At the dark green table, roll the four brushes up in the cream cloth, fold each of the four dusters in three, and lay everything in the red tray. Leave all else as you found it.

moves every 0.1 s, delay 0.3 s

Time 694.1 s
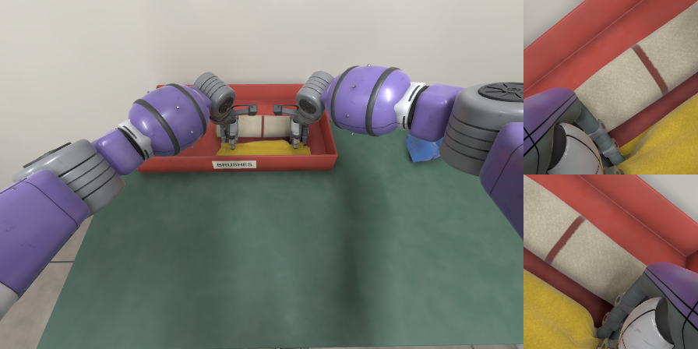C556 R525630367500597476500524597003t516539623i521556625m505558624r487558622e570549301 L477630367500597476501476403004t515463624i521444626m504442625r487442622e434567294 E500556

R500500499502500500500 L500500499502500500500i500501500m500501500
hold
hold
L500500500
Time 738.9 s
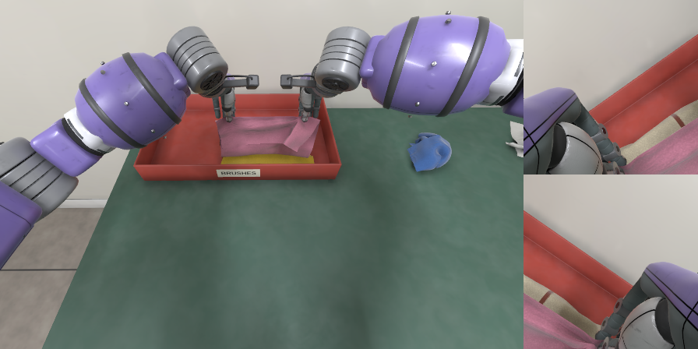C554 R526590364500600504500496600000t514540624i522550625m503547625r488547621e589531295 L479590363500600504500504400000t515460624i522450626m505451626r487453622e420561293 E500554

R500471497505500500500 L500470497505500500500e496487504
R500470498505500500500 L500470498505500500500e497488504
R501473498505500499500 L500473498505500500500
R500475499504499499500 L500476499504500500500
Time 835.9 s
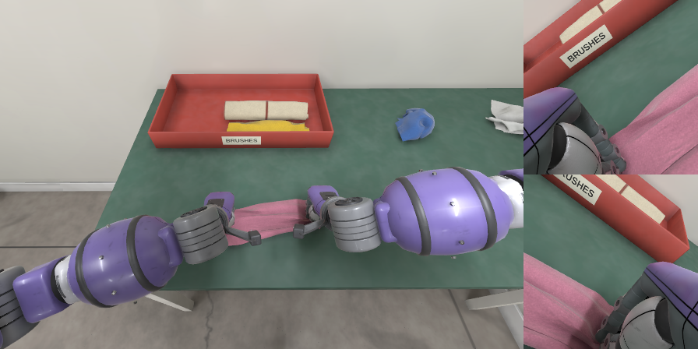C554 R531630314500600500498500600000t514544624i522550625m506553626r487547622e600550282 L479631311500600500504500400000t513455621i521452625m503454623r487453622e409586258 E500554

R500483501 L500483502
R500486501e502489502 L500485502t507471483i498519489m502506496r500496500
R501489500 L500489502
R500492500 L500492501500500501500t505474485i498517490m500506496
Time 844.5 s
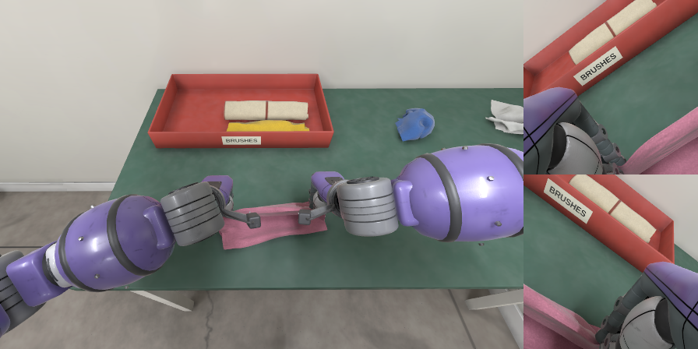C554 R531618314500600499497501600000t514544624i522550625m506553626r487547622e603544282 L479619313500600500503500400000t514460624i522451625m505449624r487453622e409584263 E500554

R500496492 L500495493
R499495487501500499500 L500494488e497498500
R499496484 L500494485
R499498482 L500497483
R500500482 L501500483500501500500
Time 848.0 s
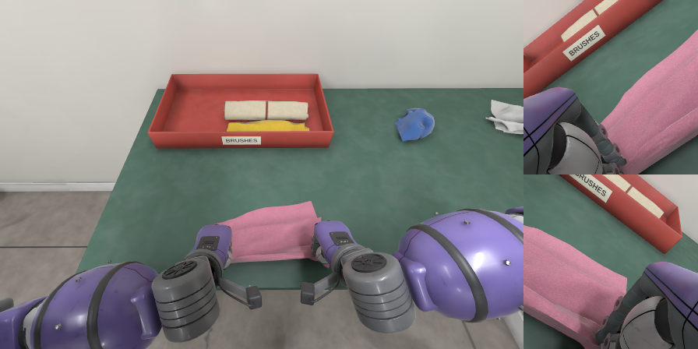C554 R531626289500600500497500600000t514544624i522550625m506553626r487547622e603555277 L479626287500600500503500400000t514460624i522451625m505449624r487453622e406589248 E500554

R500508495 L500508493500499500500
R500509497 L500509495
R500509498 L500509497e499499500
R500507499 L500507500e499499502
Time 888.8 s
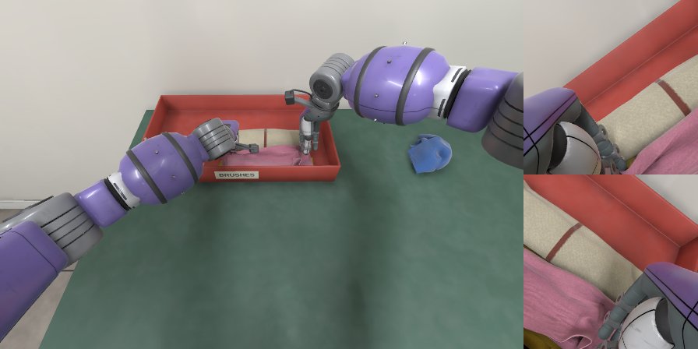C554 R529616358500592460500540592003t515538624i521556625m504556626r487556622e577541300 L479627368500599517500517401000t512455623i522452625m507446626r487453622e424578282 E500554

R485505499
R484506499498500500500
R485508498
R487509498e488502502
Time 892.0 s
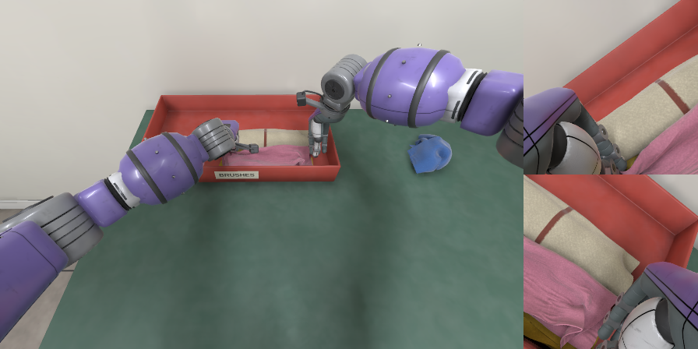C554 R535616356501591458500542591003t515538624i521555625m504556626r487556622e582541298 L479627368500599517500517401000t512455623i522452625m507446626r487453622e424578282 E500554

hold
L500500500498500501500t507468482i497519490m498512493r500499500
L500500501496500501500t505485493i499504498m498504497r500493500
L500500501495500500500t504506499i499489501m499495498r500486500
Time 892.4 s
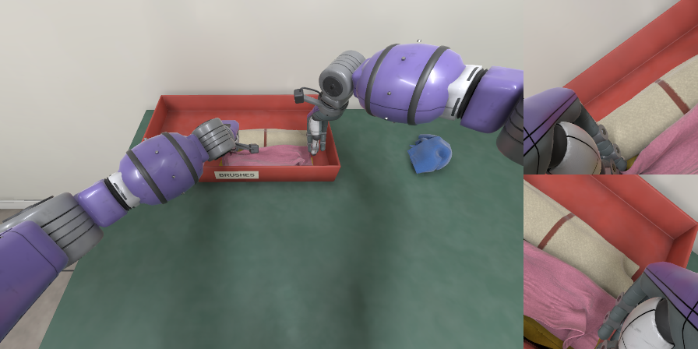C554 R534615356501591459500541591003t515538624i521555625m504556626r487556622e582540298 L479627368500599517500517401000t512455623i522452625m507446626r487453622e424578282 E500554

L500500500495500500500t504514501i500485500m500492499r500489500
L500500499496500500500t506516502i499484500m500493499r500491500
L500499500496500500500m500496501
L500500500495500500500t500503501i500498501r500497500
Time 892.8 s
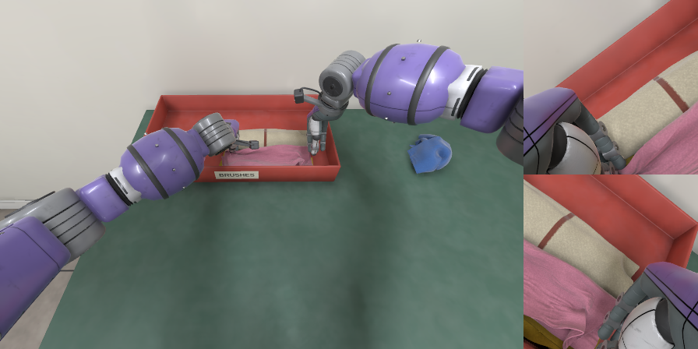C554 R534615356501591459500541591003t515538624i521555625m504556626r487556622e582540298 L478627368500599511500511401003t513460623i521444625m504441625r487441622e425577284 E500554

L500500500495500500500t499500500
L500500500i500502500m500501500
L500499501
L500499503
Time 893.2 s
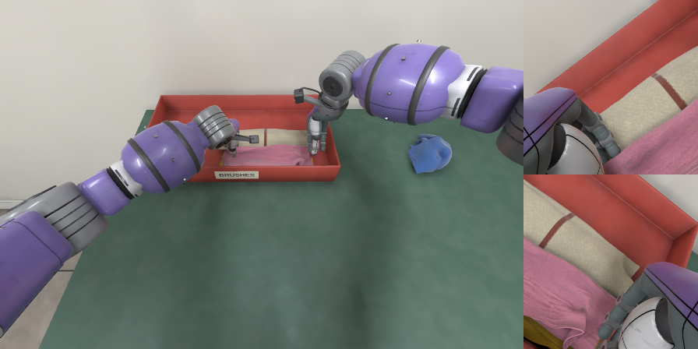C554 R534615356501591459500541591003t515538624i521555625m504556626r487556622e582540298 L478627367499600505500505400019t515470625i521435626m504436625r487437622e426576285 E500554

L500499504
L500498506
L500498507
L501496507
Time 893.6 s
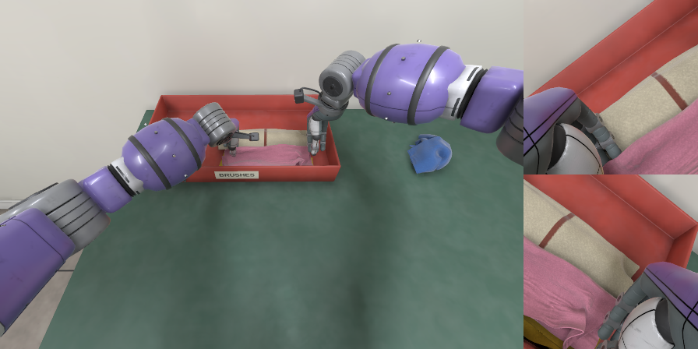C554 R534615356501591459500541591003t515538624i521555625m504556626r487556622e582540298 L478627368499600504500504400017t515470624i521437625m504437625r487437622e427575286 E500554

L501495507
L500492506498500500500
L500489505496500500500
L500485502492499500500
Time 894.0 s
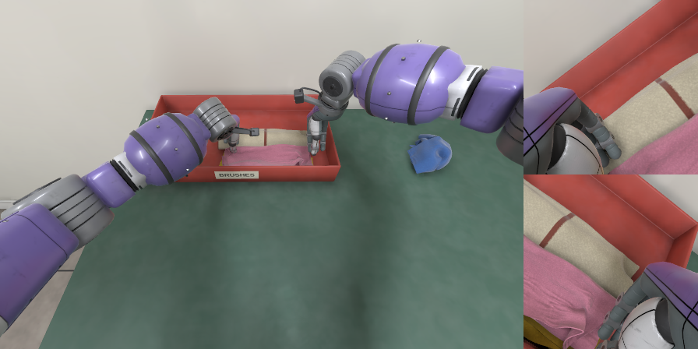C554 R534615356501591459500541591003t515538624i521555625m504556626r487556622e582540298 L479626371500600504500504400017t515470624i521437625m504437625r487437622e428574287 E500554

L500482499489500500500
L500479494487500500500
L499478490486500500500
L500477486486500500500
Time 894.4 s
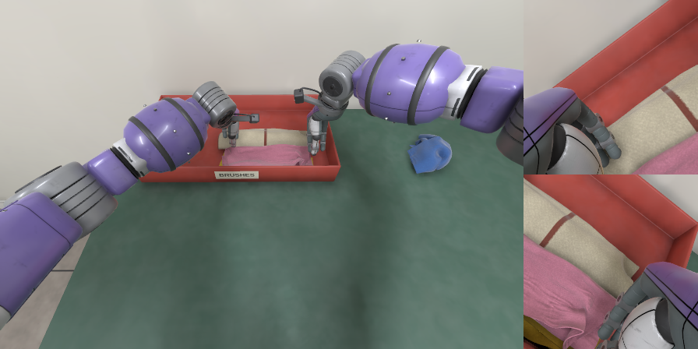C554 R534615356501591459500541591003t515538624i521555625m504556626r487556622e582540298 L479619372500600493501493400017t515470624i521437625m504437625r487437622e431570292 E500554

L500479484486500500500e501484509
L500481485486500500500
L499485488488500500500
L500492493492500500500
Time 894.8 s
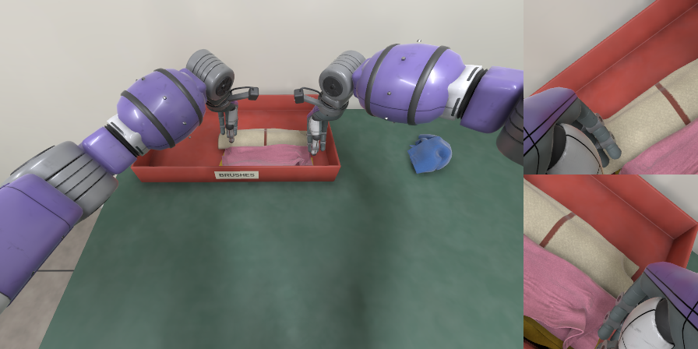C554 R534615356501591459500541591003t515538624i521555625m504556626r487556622e582540298 L479611367500597476501476403018t515470624i521437625m504437625r487437622e432565295 E500554

L500497497
hold
hold
R502490499503502500500t500497500i500503500m500503500r500503500 L498494497503500500500t500503500i500497500m500497500r500497500
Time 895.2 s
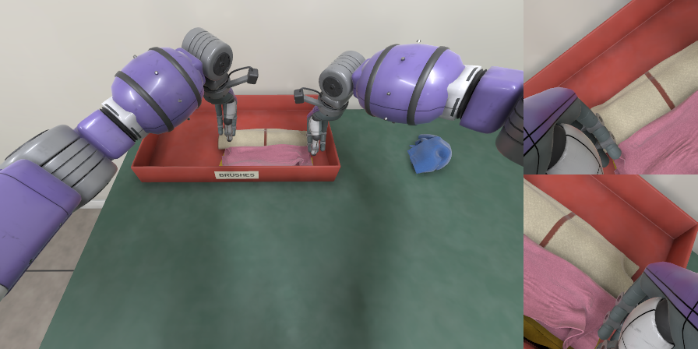C554 R534615356501591459500541591003t515538624i521555625m504556626r487556622e582540298 L478606362500593463501463407018t515470624i521437625m504437625r487437622e433561297 E500554

R505479498506503500500t500492500i500508500m500508500r500509500e515486494 L497487494507500500500t500508500i500491500m500491500r500491500
R510470497510505500500t500487500i500513500m500513500r501509499e523481490 L497480490511500500500t500513500i500486500m500486500r500489500
R514469495512507500500t500487500i500512500m500512500r500512500e527482486 L496478487512500500500t500513500i500487500m500487500r500488500
R522476493512509500500i500508500r500509500 L495482484511501499500r500492500
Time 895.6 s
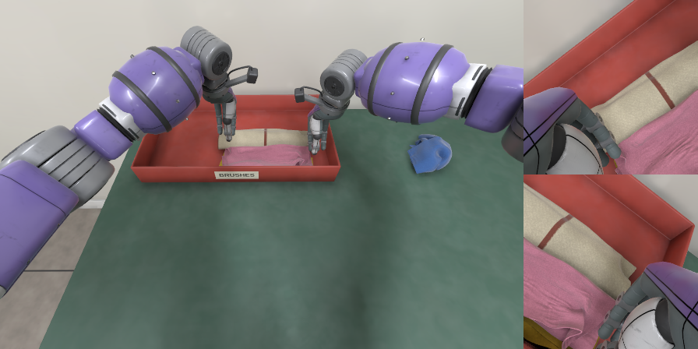C554 R535613356500592462502538592006t515537624i521557625m504558626r487557622e583540297 L478605361500594465501465406021t515471624i521435625m504435625r487435622e432561297 E500554

R530484493511510499500 L495486483510501499500
R537492492509510498500t500499500 L495491483509501500500
R541494491509510498500 L496492484508502500500
R543495491509509498500 L496494485507502500500
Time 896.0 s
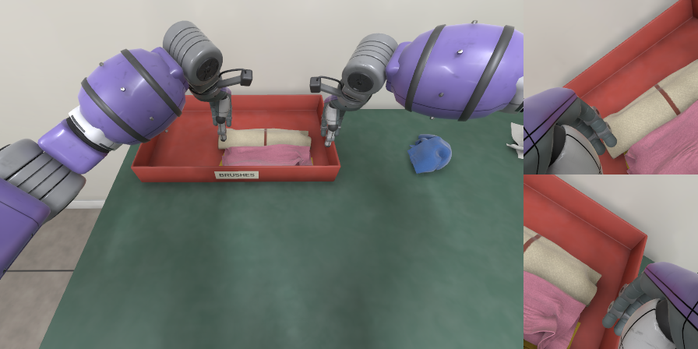C554 R544601354497598480514521597033t515523624i521571625m504571626r487571621e597532290 L476596355500599483500483401050t515485624i521421625m504421625r487421622e420563291 E500554

R543497492509508498500e525497472 L497496486506501500500
R544498494508509498500 L497496486506501500500
R545499495508510497500 L498496485507502500500
R545501496506510497500 L499496484507504500500
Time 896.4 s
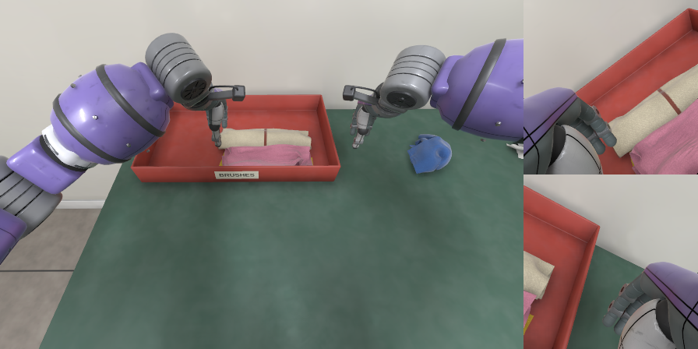C554 R561599351498600493527507596034t515522624i521571625m504571626r487572621e608532278 L474593349500600495498495400050t515486624i521421625m504421625r487421622e413565286 E500554

R544503499505509498500 L500497484506505499500
R544505501504509498500 L501497485505506499500
R543507502504510498500 L501497486505506499500
R543509504504510497500e505501490 L502497486505505499500
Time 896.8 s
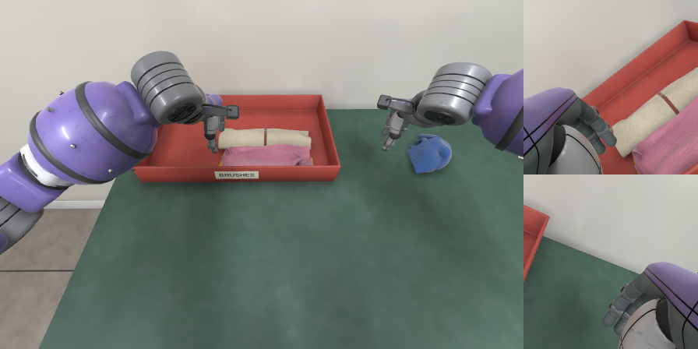C554 R580599350501600503540497591034t515522624i521571625m504571626r487572621e615532268 L474592343501600505493505400050t515486624i521421625m504421625r487421622e408566281 E500554

R542511505504509497500e503500494 L502498485505505499500
R538510506503509498500 L503498486505505500500
R534510506503508498500 L503499488504505500500
R526508506503506499500 L503499492503503500500
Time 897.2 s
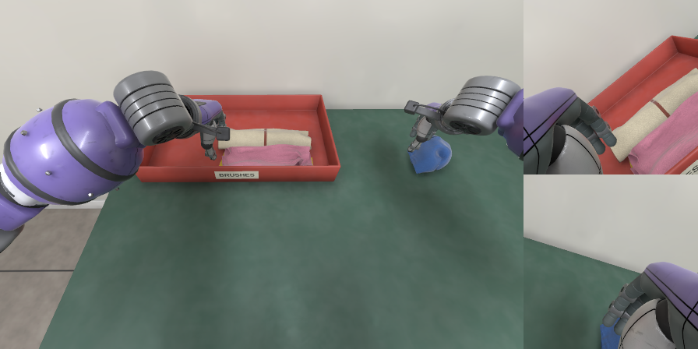C554 R596602351505600507551491586034t515522624i521571625m504571626r487572621e617533264 L474591338502599511486511402050t515486624i521421625m504421625r487421622e404567278 E500554

R518506504502504499500 L502500495502502500500
R508503502
hold
hold
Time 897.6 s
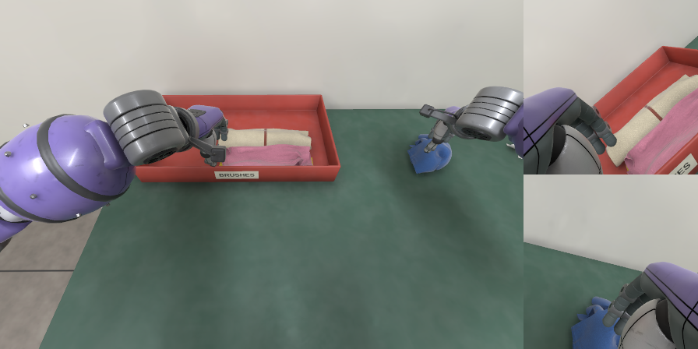C554 R610606354507599511559487579034t515522624i521571625m504571626r487572621e617534263 L476590334503598517480517404050t515486624i521421625m504421625r487421622e402568274 E500554

L500500500
R500501500500499500500
R502503504499496500500
R505504508498493501500
R507507512497489501500
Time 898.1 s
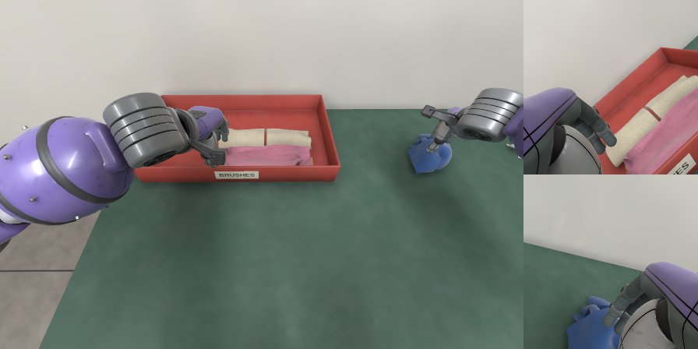C554 R610606354508599511560486579034t515522624i521571625m504571626r487572621e617535263 L476590333503598517480517404050t515486624i521421625m504421625r487421622e401568274 E500554

R509510514496487502500
R509514514496485502500
R509514513496485502500
R507516511496484501500
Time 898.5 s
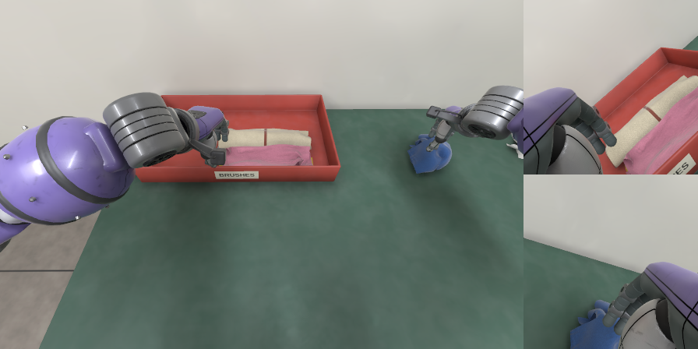C554 R613609358505600508548491587034t515522624i521571625m504571626r487572621e616535265 L476590333503598517480517404050t515486624i521421625m504421625r487421622e402568274 E500554

R506517509497485501500
R505518507497486501500
R505517506498487500500
R503513504499490500500
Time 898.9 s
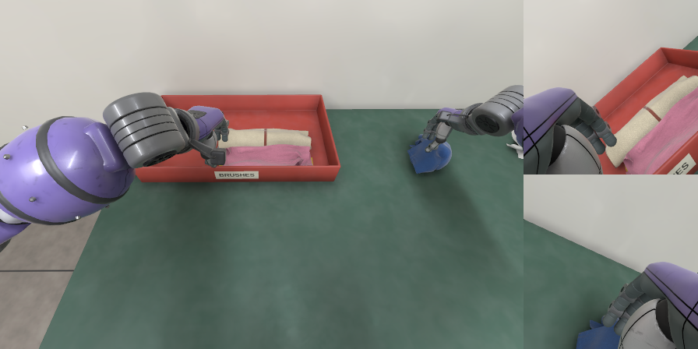C554 R616616363501600503527497596034t515522624i521571625m504571626r487572621e613537270 L476590333503598517480517404050t515486624i521421625m504421625r487421622e402568274 E500554

R502509502499494500500e495505506
R500505501500497500500e497501505 Le498497500
hold
hold
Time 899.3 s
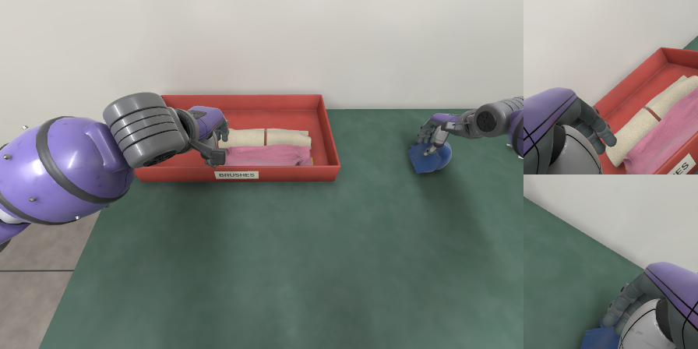C554 R617622365500600500513500599034t515522624i521571625m504571626r487572621e610541274 L476590333503599517480517404050t515486624i521421625m504421625r487421622e401568274 E500554

hold
hold
hold
R501503500
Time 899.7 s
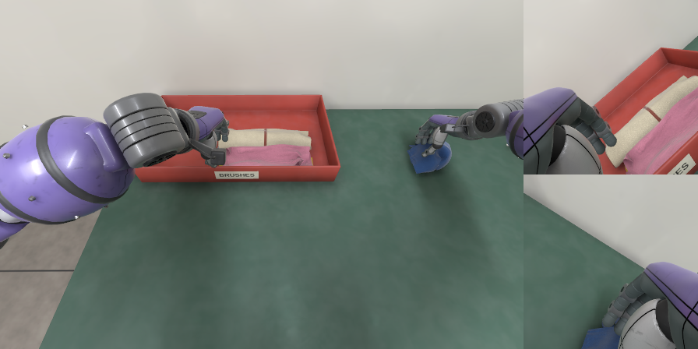C554 R617622365500600501512499599034t515522624i521571625m504571626r487572621e610541274 L476590334503598517480517404050t515486624i521421625m504421625r487421622e401567274 E500554

R501507500499500500500
R500510501
R500512502
R501512501
R501511501
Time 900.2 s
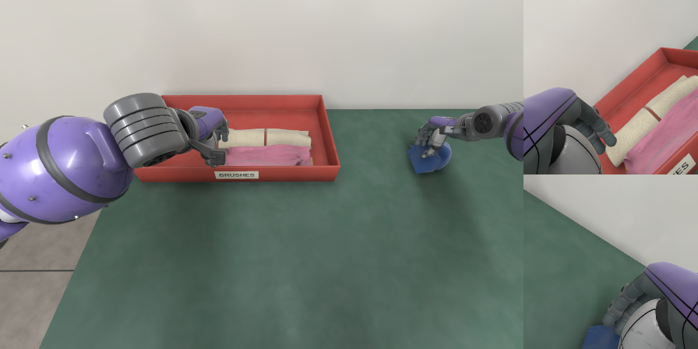C554 R617624365500600500512500599034t515522624i521571625m504571626r487572621e609542275 L476590334503599517480517404050t515486624i521421625m504421625r487421622e401567275 E500554

R501508501
R501506501500500501500
hold
hold
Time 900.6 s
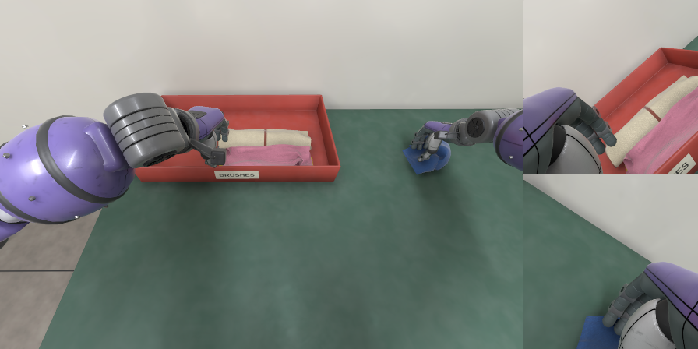C554 R618629365500600500513500599034t515522624i521571625m504571626r487572621e607545277 L476590334503599517480517404050t515486624i521421625m504421625r487421622e401567275 E500554

R500500500
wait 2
R500502500
R500504500
R500505500
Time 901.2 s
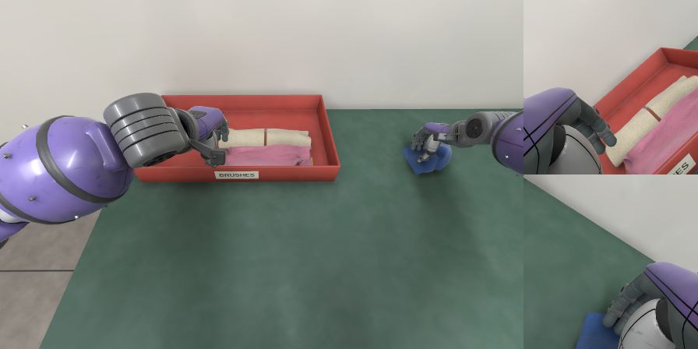C554 R618630366500600500512500599034t515522624i521571625m504571626r487572621e606547277 L476590334503599517480517404050t515486624i521421625m504421625r487421622e401567275 E500554

R500505500
R500505500
R500505500
R500505500
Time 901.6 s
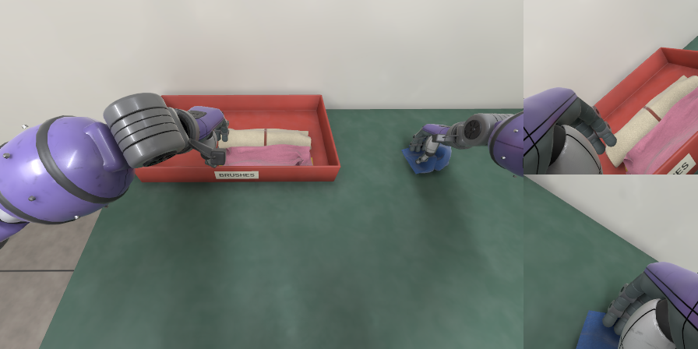C554 R618631366500600500512500599034t515522624i521571625m504571626r488572621e605547277 L476590334503599517480517404050t515486624i521421625m504421625r487421622e401567275 E500554

R500505499
R500500500
hold
Rm500501500r500500501
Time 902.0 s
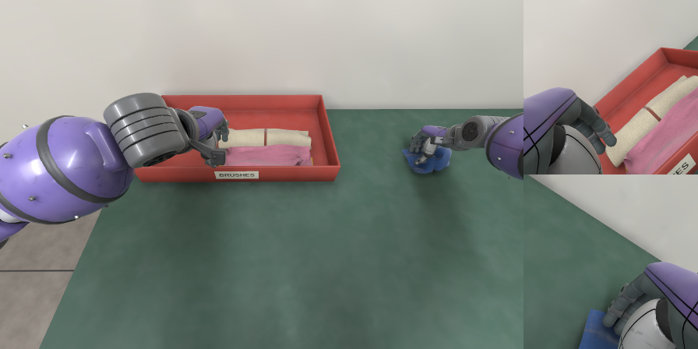C554 R618633366500600500512500599033t515523624i521571625m504570625r488572621e605549278 L476590334503598517480517404050t515486624i521421625m504421625r487421622e401567275 E500554

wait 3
R500501499m499501501r500500499
hold
R500502499
R500503499
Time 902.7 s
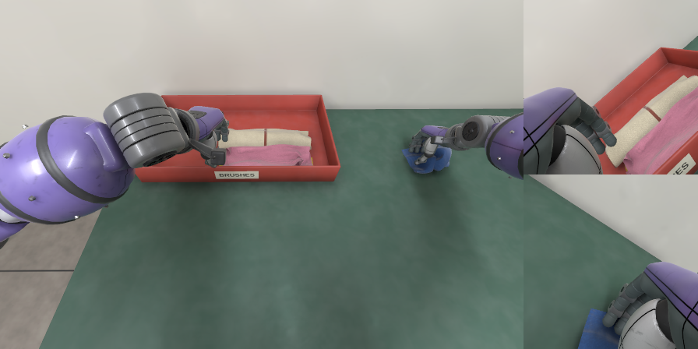C554 R618633366500600500512500599034t515523624i521571625m504571625r488571622e605549278 L476590334503599517480517404050t515486624i521421625m504421625r487421622e401567275 E500554

Rm500501500
R500503500t500499500
hold
R500503499
Rr500501501
